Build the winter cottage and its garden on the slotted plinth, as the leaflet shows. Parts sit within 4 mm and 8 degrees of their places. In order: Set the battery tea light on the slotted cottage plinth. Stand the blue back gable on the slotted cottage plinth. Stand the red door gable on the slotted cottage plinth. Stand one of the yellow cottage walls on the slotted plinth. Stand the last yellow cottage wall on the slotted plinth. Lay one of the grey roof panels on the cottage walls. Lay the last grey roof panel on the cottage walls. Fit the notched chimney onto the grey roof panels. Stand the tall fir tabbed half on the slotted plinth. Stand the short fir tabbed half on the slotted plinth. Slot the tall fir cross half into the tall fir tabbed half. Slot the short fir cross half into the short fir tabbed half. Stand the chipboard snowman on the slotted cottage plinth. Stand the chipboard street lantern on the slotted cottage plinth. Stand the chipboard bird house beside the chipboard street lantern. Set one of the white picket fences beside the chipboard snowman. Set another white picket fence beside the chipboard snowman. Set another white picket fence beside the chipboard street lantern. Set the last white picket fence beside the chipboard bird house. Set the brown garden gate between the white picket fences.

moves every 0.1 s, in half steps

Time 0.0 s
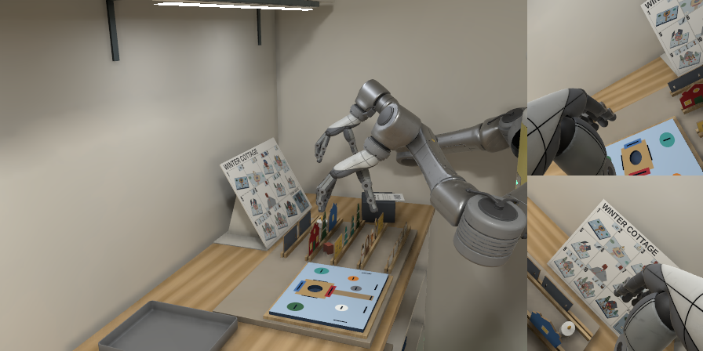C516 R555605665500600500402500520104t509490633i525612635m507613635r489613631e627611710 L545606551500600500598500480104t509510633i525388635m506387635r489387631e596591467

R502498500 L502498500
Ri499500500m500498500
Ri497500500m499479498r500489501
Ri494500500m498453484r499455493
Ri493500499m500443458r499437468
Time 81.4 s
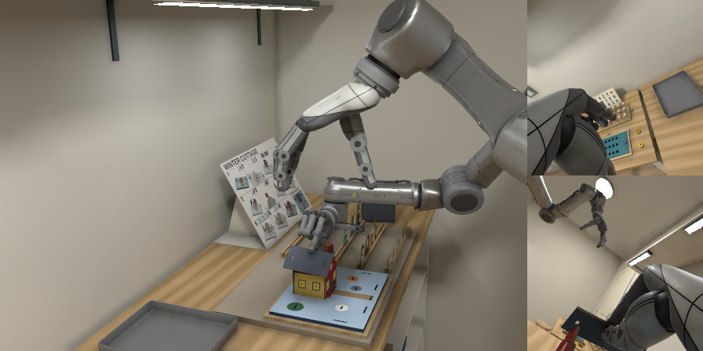C516 R522630540464550421478414455000t517541635i518555635m507548570r489546561e626608580 L519554430500600500599500487104t509510633i525388635m506387635r489387631e576539350

R503502503501502494500t503509497i500498499
R503506505502504489500
R506508507501504487500
R508506506502504489500
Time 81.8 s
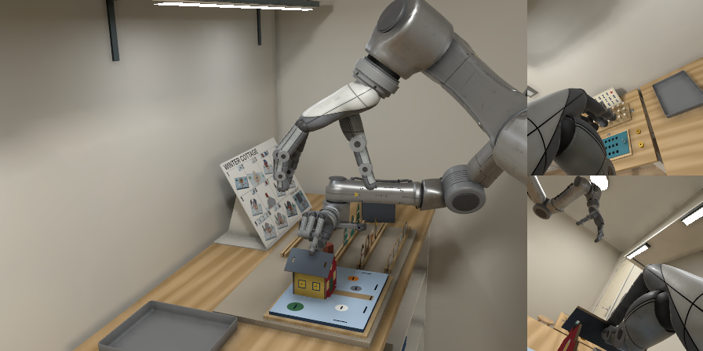C516 R522632542467553422470416455000t517541634i518555635m507548570r489546561e627608581 L519554430500600500599500487104t509510633i525388635m506387635r489387631e576539350

R505504503501504494500
hold
R502498500
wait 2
R504500501500498502500
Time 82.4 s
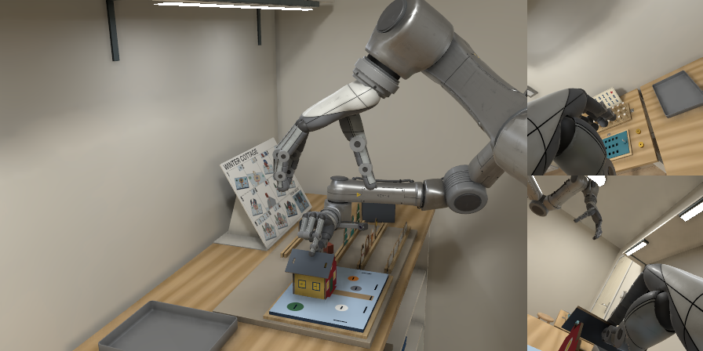C516 R523633542466554423468416455000t517541634i518555635m507548570r489546561e628608581 L519554430500600500599500487104t509510633i525388635m506387635r489387631e576539350

R505500503
R502500501500498502500
hold
R502498500
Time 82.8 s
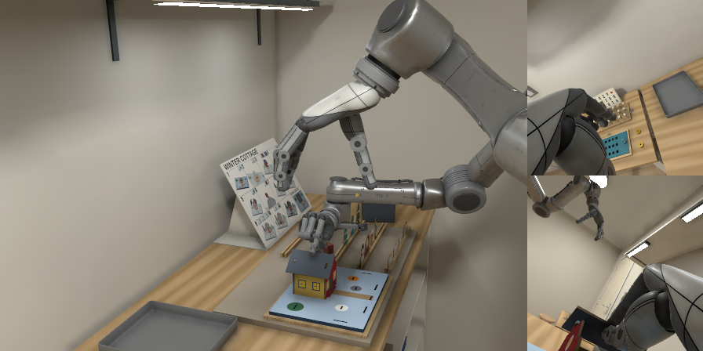C516 R523633542467554423470416455000t517541634i518555635m507548570r489546561e627608581 L519554430500600500599500487104t509510633i525388635m506387635r489387631e576539350

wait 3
R502500500
R502502501
R505502503
R505502503
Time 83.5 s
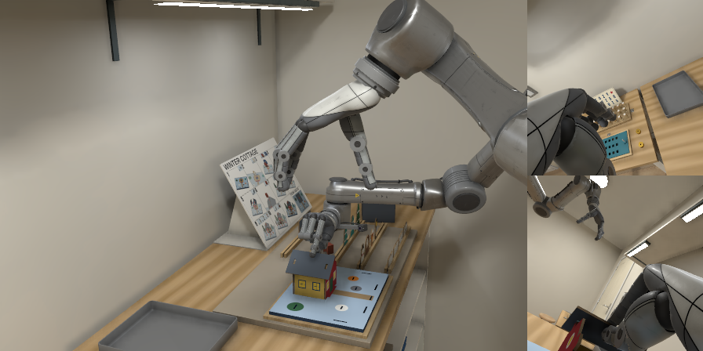C516 R523634542467554423470416455000t517541634i518555635m507548570r489546561e627608581 L519554430500600500599500487104t509510633i525388635m506387635r489387631e576539350

R505502503
R502502501
hold
hold
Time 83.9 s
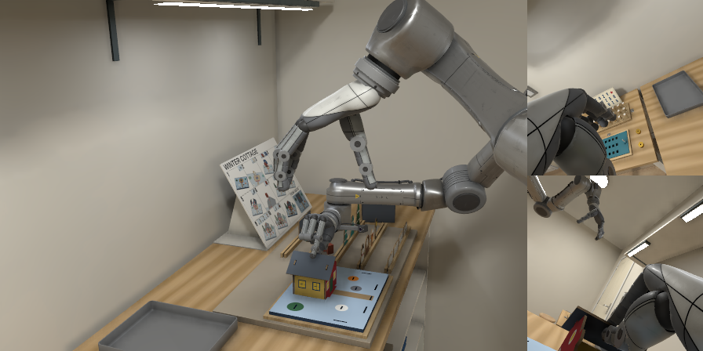C516 R523634543467554423470416455000t517541634i518555635m507548570r489546561e627608581 L519554430500600500599500487104t509510633i525388635m506387635r489387631e576539350

hold
R502498501498500500500
R503500503
R503502503
hold
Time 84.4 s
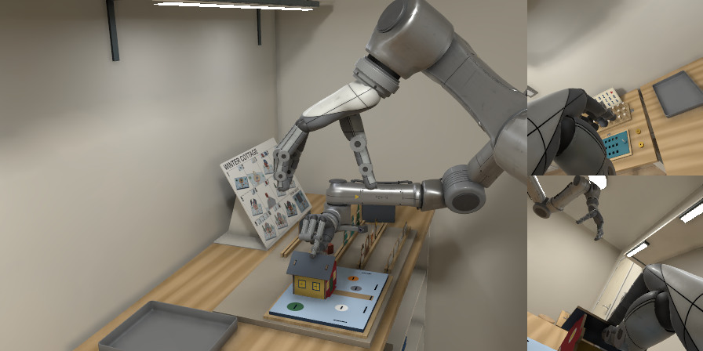C516 R523635543467553422470416455000t517541634i518555635m507548570r489546561e627608581 L519554430500600500599500487104t509510633i525388635m506387635r489387631e576539350

R504500501
Rt502507498
Rt501502499i500499500
Rt500499500i500501500
hold
Ri500501500
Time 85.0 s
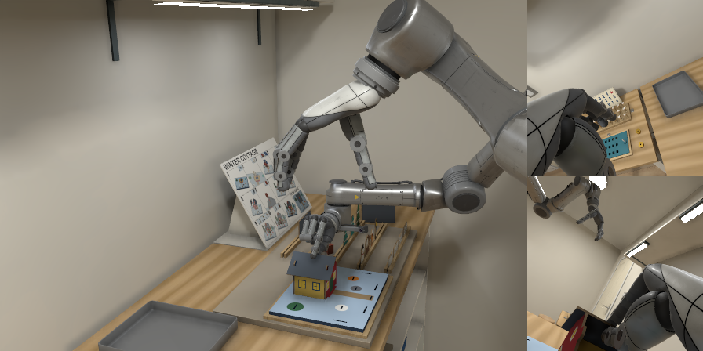C516 R524635544467553422470416455000t517539635i518555635m507548570r489546561e627608581 L519554430500600500599500487104t509510633i525388635m506387635r489387631e576539350

R502498501t500499500i500502501
Rt500497499i499505501
Rt499494500i498510501m500499503r500499503
Rt499493500i498511500m500499506r500499505
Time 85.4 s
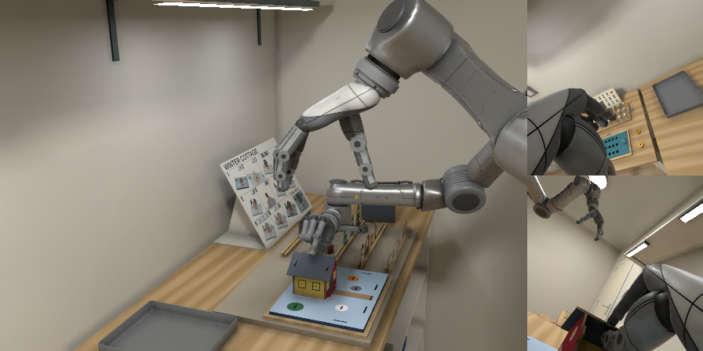C516 R524635544467553422470416455002t516536634i517560636m507548570r489546562e627608581 L519554430500600500599500487104t509510633i525388635m506387635r489387631e576539350

Rt499496500i499507499m500501505r500499506
Rt500499500i500502499m499501504r500499506
Rt500502500
Rt500503500m500500502r500499503
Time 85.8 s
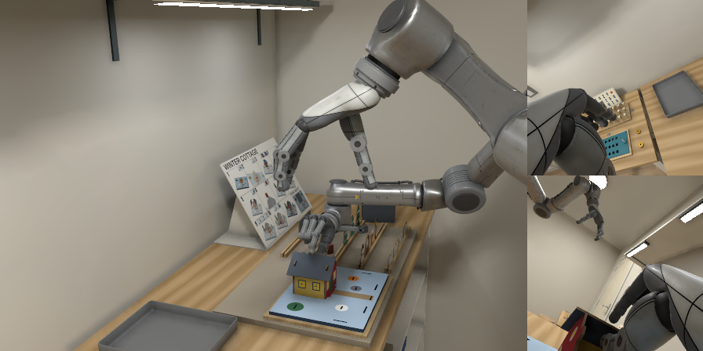C516 R524635544467553422470416455008t516533634i517566635m507548577r489544570e627608581 L519554430500600500599500487104t509510633i525388635m506387635r489387631e576539350

Rt501503500m500500502
Rm500500502
hold
Rm500499501
R502496501m500499501
R509486514m500499501
R515478529503502497500m500500501
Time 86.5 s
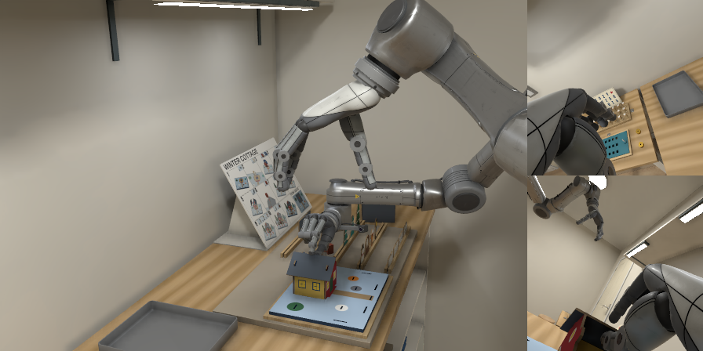C516 R524634545467553422470416455005t516535634i517566635m507547580r489543571e628608582 L519554430500600500599500487104t509510633i525388635m506387635r489387631e576539350

R515478540511514493500
R512482542519524492500e557494542
R508486543524528490500
R504492542524528490500
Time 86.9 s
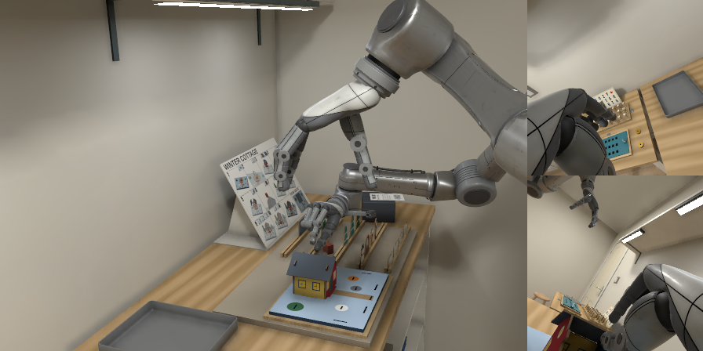C516 R526631554460565435458424450005t516535634i517566635m507547580r489543571e639606590 L519554430500600500599500487104t509510633i525388635m506387635r489387631e576539350

R499496541524530490500
R499498541524530490500
R497500542524530490500
R497502542524530490500
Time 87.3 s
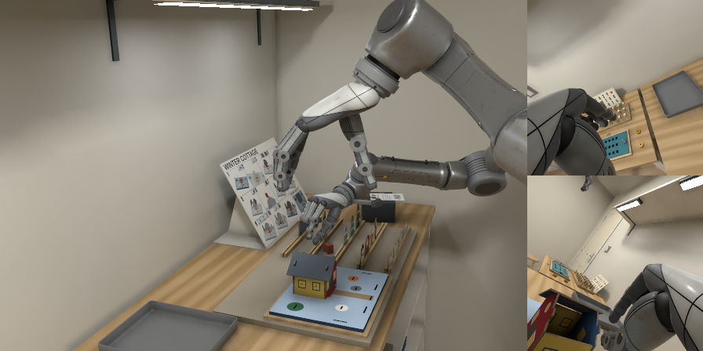C516 R525632564455578457441437449005t516535634i517566635m507547580r489543571e648602598 L519554430500600500599500487104t509510633i525388635m506387635r489387631e576539350

R497502542524530490500
R495502540524530490500
R493504539524530490500
R493506539526530490500
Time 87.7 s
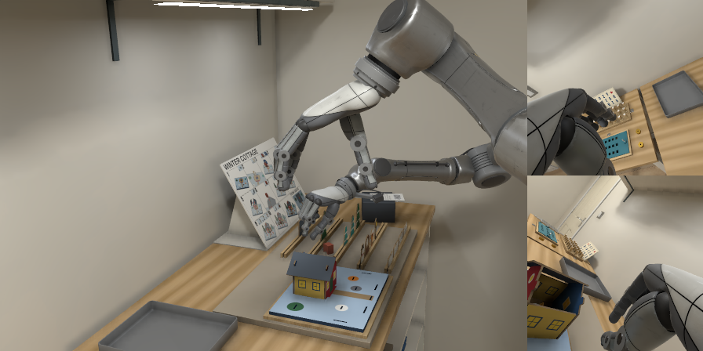C516 R523633574454587481426451453005t516535634i517566635m507547580r489543571e651599602 L519554430500600500599500487104t509510633i525388635m506387635r489387631e576539350

R493506539526530488500
R491506541526530488500
R491508541526530490500
R491510541526530490500
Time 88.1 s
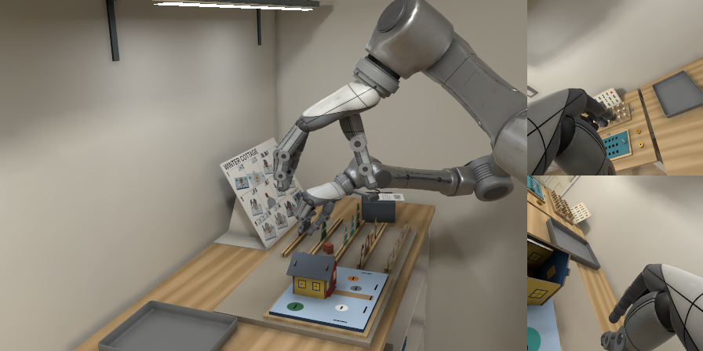C516 R522634584460592506414465462005t516535634i517566635m507547580r489543571e649606594 L519554430500600500599500487104t509510633i525388635m506387635r489387631e576539350

R491512541526532488500
R489512542526532488500
R489512542526530488500
R491512541526530488500
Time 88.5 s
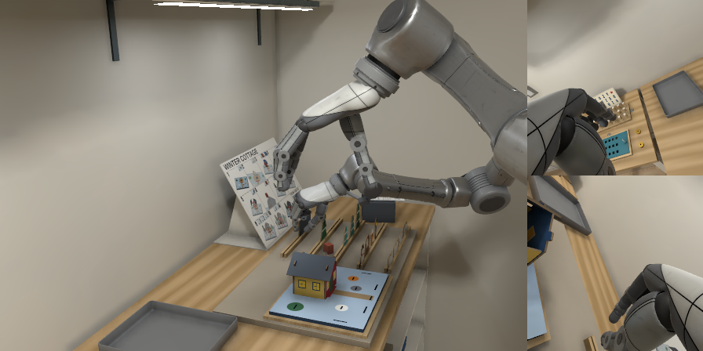C516 R519637593472591530405478477005t516535634i517566635m507547580r489543571e643611585 L519554430500600500599500487104t509510633i525388635m506387635r489387631e576539350

R491514543526532488500
R491514541526530488500
R491514541525530486500
R491514541525530486500
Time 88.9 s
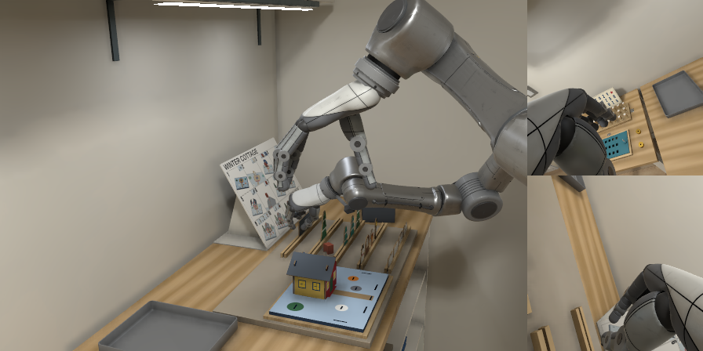C516 R518639603488586550401489495005t516535634i517566635m507547580r489543571e634613578 L519554430500600500599500487104t509510633i525388635m506387635r489387631e576539350

R491516543526530488500
R493518543526530488500
R493518543526530488500
R495518542526530488500
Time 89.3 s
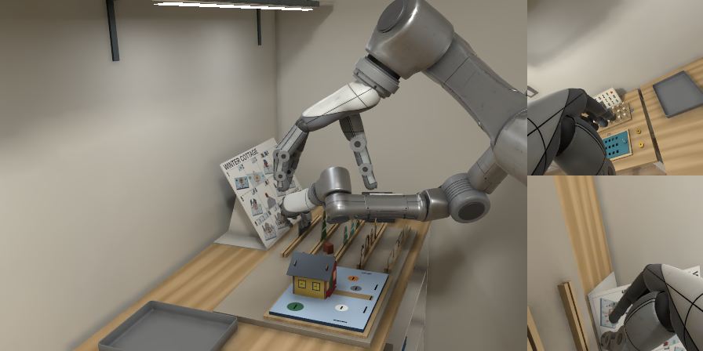C516 R516642613507575566401496515005t516535634i517566635m507547580r489543571e624611572 L519554430500600500599500487104t509510633i525388635m506387635r489387631e576539350

R497520542525530486500
R500522543525530486500
R503524540522526489500
R508524535517520492500
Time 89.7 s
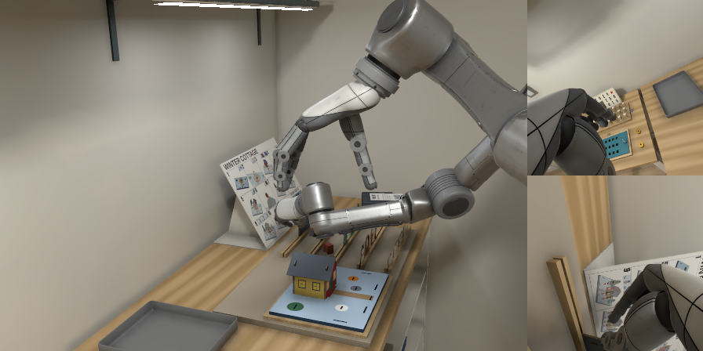C516 R516646623528561574406500535005t516535634i517566635m507547580r489543571e613606569 L519554430500600500599500487104t509510633i525388635m506387635r489387631e576539350

R509514521509512496500
hold
hold
hold
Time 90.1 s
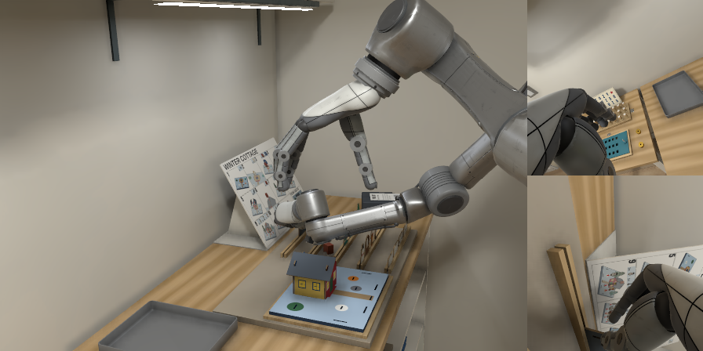C516 R517648625532558575408500540005t516535634i517566635m507547580r489543571e610605568 L519554430500600500599500487104t509510633i525388635m506387635r489387631e576539350

hold
R507506511
R511510520500500498500t500502500i500499500
R514514524t501505500i500495500
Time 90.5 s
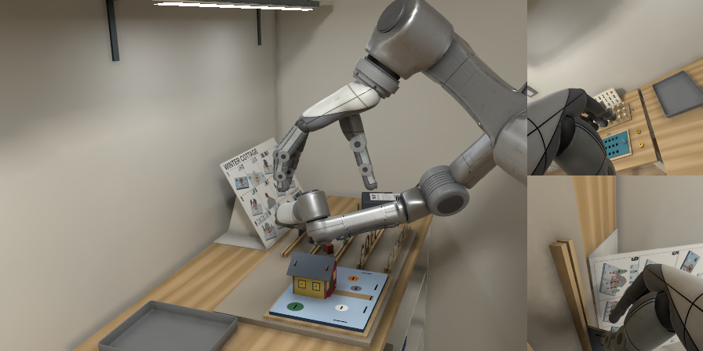C516 R518649627533557575408500540005t516536634i517566635m507547580r489543571e610605569 L519554430500600500599500487104t509510633i525388635m506387635r489387631e576539350

R511514520t501505500
R509508512t501505500i501495500
Rt501504500i501495500
Rt501504500i501495500
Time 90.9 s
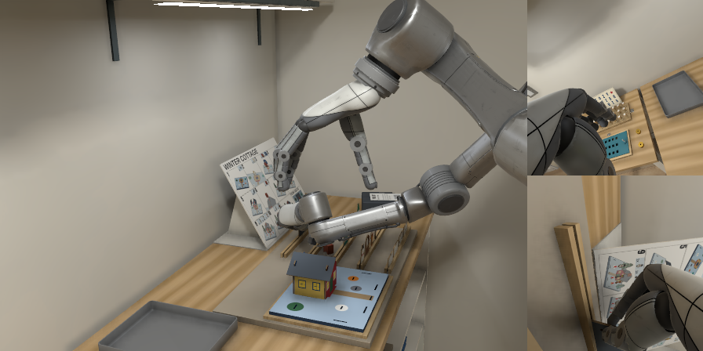C516 R519651630533557575408501540000t517541634i517560636m507547580r489543571e611605570 L519554430500600500599500487104t509510633i525388635m506387635r489387631e576539350

Rt501504500i501495500
Rt500504498i500496498m500500499
Rt501508496i501492496m500500497r500500497
R502496500t501509496i501491496m500500496
